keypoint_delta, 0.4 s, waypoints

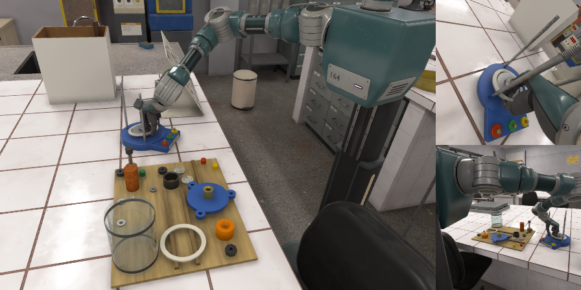R -219 589 971, 0 100 1, -69 -1 72, 7, tips 15 35 124, 23 57 126, 7 57 125, -10 43 56, -22 41 51. Base. Camera 644, 2 55 84, 100 -4 0

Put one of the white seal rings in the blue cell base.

R500500500503500496497500503t500498500i500502500m500501500r500500500l500500500 B500500500
